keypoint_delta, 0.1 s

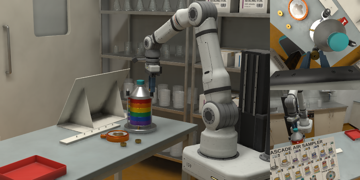R 83 405 1966, -1 100 0, -21 0 98, 26. Base. Camera 621, 0 20 98, 100 0 0

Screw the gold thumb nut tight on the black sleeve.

R500500500479500510521500489 B500500500
